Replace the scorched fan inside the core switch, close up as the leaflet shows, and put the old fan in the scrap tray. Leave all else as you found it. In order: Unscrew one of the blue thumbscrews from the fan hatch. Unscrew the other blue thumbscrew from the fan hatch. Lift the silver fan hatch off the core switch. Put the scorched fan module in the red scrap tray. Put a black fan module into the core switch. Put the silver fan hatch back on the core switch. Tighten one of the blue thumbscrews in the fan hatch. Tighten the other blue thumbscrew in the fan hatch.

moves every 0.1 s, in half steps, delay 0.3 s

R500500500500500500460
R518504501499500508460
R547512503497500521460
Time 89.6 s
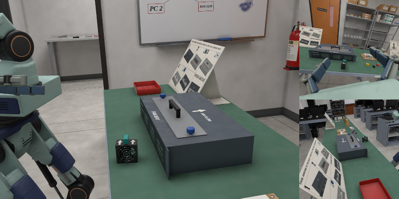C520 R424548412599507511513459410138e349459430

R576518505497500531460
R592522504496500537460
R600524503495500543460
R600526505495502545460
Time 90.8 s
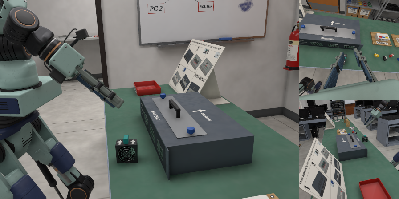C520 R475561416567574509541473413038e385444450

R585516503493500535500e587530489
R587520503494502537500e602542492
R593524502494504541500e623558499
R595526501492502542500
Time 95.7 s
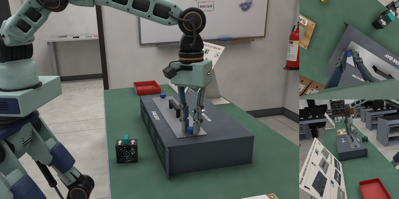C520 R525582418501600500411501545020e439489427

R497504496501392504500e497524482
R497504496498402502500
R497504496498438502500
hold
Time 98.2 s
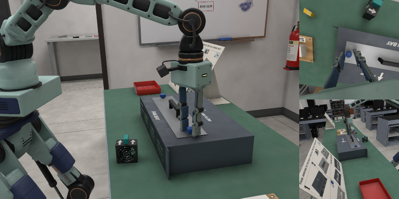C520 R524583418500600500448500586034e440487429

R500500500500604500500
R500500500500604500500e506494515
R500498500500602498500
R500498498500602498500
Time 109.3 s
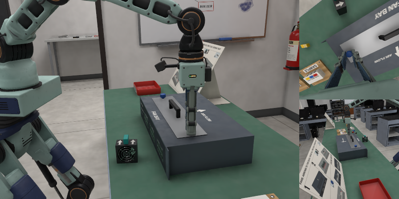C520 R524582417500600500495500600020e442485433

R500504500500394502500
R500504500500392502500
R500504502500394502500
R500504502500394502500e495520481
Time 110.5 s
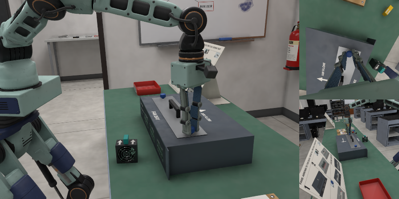C520 R524582417501600500425501434020e438494422

hold
hold
hold
R500500500500500500513
hold
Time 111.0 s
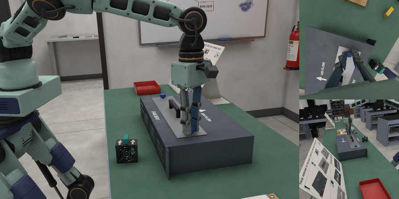C520 R524582417501600500426501433020e438494422

hold
hold
R500502500500504500500
R500504500500518500500
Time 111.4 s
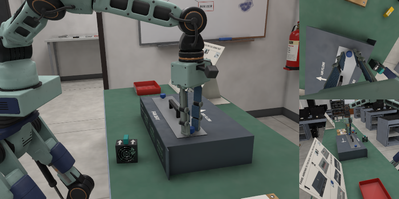C520 R524582417501600500426501433034e438494422

R500504500500538500500
R500502500500568500500
R500500502500592500500
R500498500500600500500
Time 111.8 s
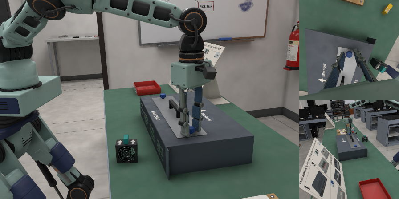C520 R524583417501600500420501441034e438494422

R500498500500602500500e506490513
R500500500500604500500
R500500500498604500500
R500498500498604498500
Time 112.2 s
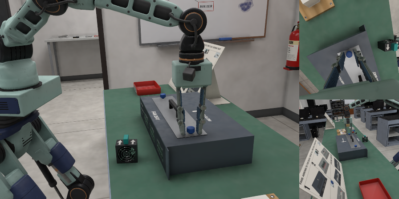C520 R524583417500600500400500505034e439491425

R500500500500604498500
R500500498500602500500e502492514
R500500500500602500500
R500500500500604498500
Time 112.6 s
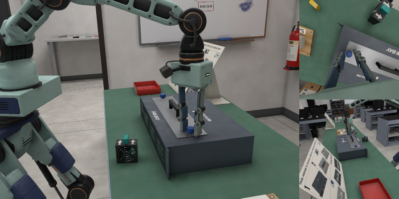C520 R524583417500600500434500575034e440488429

R500498500500604498500
R500500500500602500500
R500500500500602500500
R500500500500604498500e504492516
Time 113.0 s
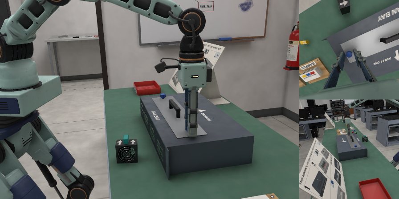C520 R524583417500600500507500600034e442486433

R500498500500604498500
R500500500500602500500
R502500502500604500500
R500500500500604498500
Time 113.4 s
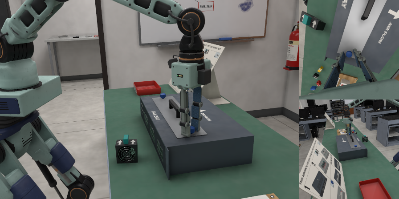C520 R524583417500600500576500565034e443484437

R500498498500604498500
R500498500500604500500e507496517
R500500502500602500500
R500502500500604500500
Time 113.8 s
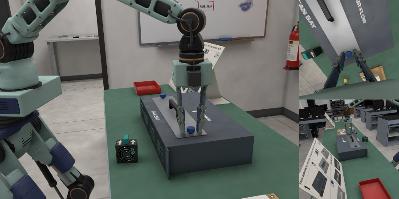C520 R524583417500600500600500491034e446482442

R500500500500594498500
R500500500498554500500
R500498500498516500500
R500500500500502500500
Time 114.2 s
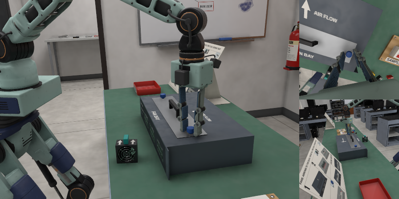C520 R525583417500600500564500423034e448482446

R500500500500500500480
hold
hold
hold
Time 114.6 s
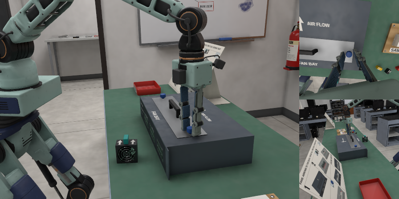C520 R524583417500600500551500414034e448481448

hold
hold
R500500500500490500491
R500500500500450500500
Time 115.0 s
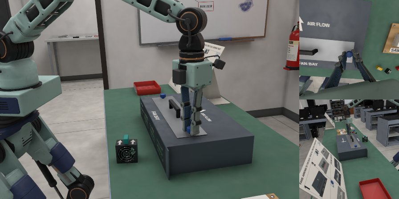C520 R524583417500600500552500414020e448482448

R500500500500410500500
R500500498500396502500e488504472
R500500498500394502500
R500500498502392502500
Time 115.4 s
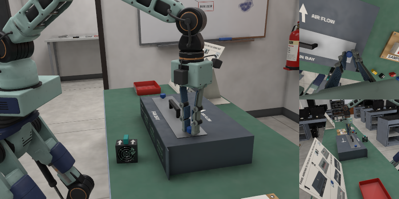C520 R524583417500600500572500431020e448481448

R500502498502394502500
R500502498500394502500
R500502498500394502500
R502502498500394502500
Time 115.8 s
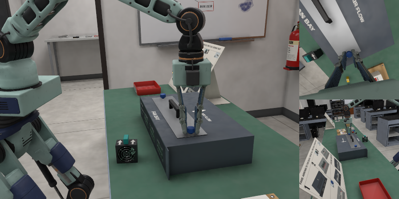C520 R524583418500600500599500515020e445482441

R502502498500392502500e492514475
R502502500500392502500
R502502500500392502500
R502502500500394502500
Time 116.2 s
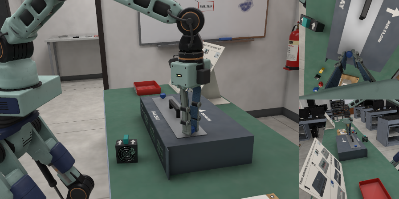C520 R524583417500600500565500576020e444483438

R502502500500394500500
R502502500500394500500e490512477
R502502500500392500500
R502504500500394500500
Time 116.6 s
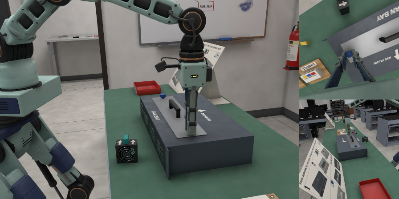C520 R524582417500600500489500599020e442486433

R500504500500394502500
R500504500500394502500
R500504500500394502500e493518479
R500504500500394502500
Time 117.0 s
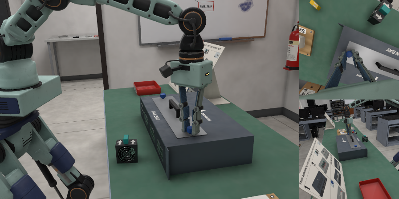C520 R524582417500600500420500560020e440488429

R500504500502392502500
R500504502502394502500
R500504502500404502500
R500504502500442502500
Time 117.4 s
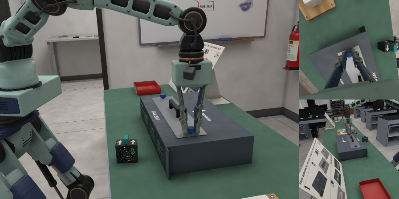C520 R524582417500600499401500483020e439491425

hold
R498504500500498500500
hold
hold
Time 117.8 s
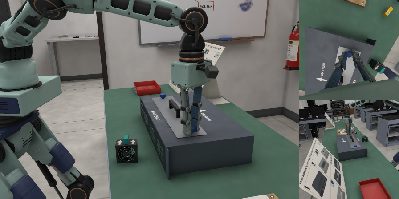C520 R525582417500600500426500433020e438494423

R500504500500502502515
hold
R500502502500500500500
hold
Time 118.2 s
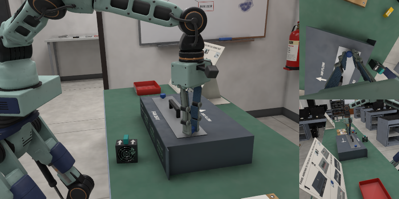C520 R525582417500600500426500433021e438493423

R500492500500502500500
R498468502500510500500e494490501
R496446515500520500500
R491450548500542500500
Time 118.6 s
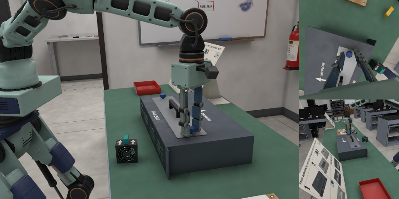C520 R525582417500600500425500433035e438493423

R486466581500560500503
R484480594500568500500
R484486592500570500500
R483490590502570500500
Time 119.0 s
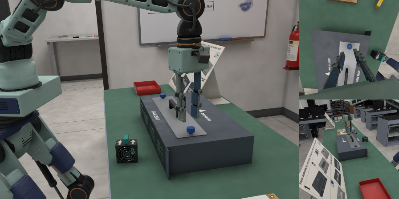C520 R523573425500600500412500453035e437488425

R483492590502570500500
R483496588500570500500e500466540
R485498587500570500500
R485500587502572500500
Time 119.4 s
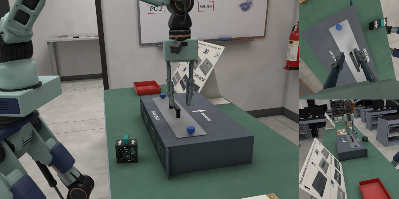C520 R519570445500600500400500504038e435476434

R485500587502572500500
R485504585500570500500
R485506585500568500500
R483510586500568500500
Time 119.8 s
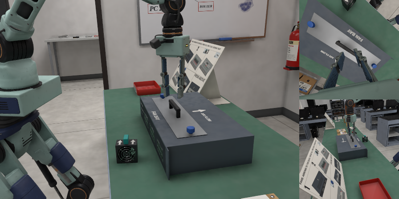C520 R516570464500600500416500555038e435469444

R483512588502570500500
R487514583502566498500
R487514575500562498500e507496543
R489512560500548500500e507500531
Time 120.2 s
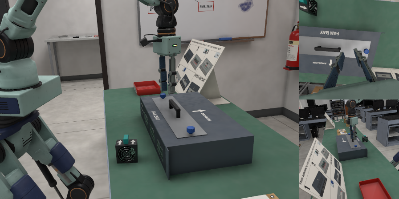C520 R512572483500600500456500590038e436464456

R492510542502534500500
R497506519502518500500
R499502504
hold
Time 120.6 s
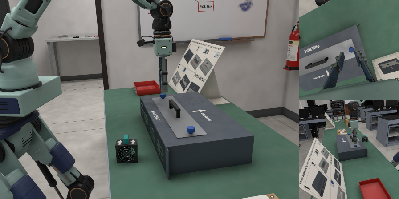C520 R509575499500600500498500600038e438463467

hold
R500516500500498500494
R502534500
R502538500
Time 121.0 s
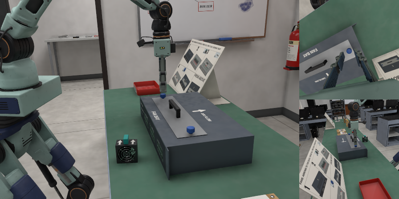C520 R509575500500600500501500600038e438463468

R500530500
R498518500
hold
hold
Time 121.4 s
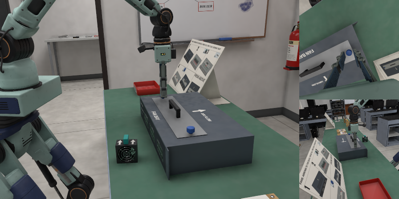C520 R509582500500600500500500600032e441465468

R500500500500502500478
hold
R500500500500500500500
hold
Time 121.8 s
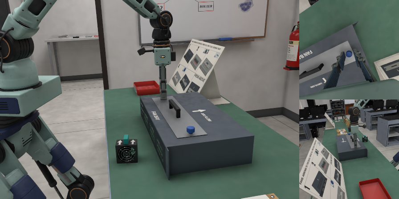C520 R509583500500600500500500600032e442466468

hold
hold
hold
hold
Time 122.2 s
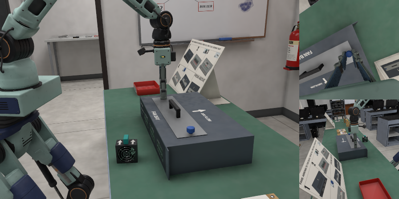C520 R509583500500600500501500600020e442466468

R500498500500454500500
R500500500500408500500
R500500500500394500500
R500500498498394502500
R500500498498392502500e508522462
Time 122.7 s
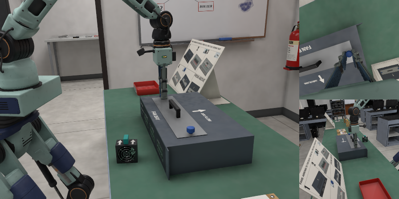C520 R509583500500600500476500597020e442466467

R502500498500392500500
R502500498500392500500
R502500498500394502500
R502500498500396502500
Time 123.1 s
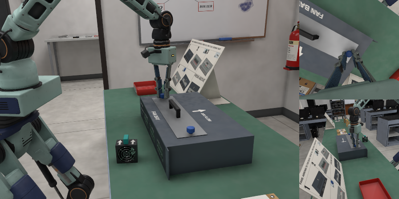C520 R509583500500600500413500549020e443470460

R504500497500394502500e509528466
R504502497500394502500
R504502497500394500500
R504502497498394500500e510530472
